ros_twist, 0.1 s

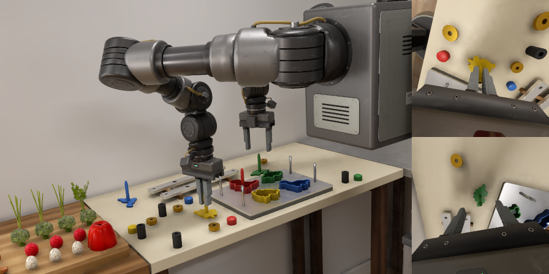R 594 -53 936, 0 0 -100, -91 -42 0, 67. L 423 274 885, 0 0 -100, 95 30 0, 9. Base. Camera -558 850 1347, 83 -50 -24, -53 -84 -8

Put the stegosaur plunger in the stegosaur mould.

right_twist: {linear: {x: 0.000, y: 0.000, z: 0.000}, angular: {x: 0.00, y: 0.00, z: 0.00}}
right_gripper: {position: 0.028}
left_twist: {linear: {x: -0.017, y: -0.052, z: 0.140}, angular: {x: 0.00, y: 0.00, z: -1.25}}
left_gripper: {position: 0.006}
cmd_vel: {linear: {x: 0.000, y: 0.000}, angular: {z: 0.00}}
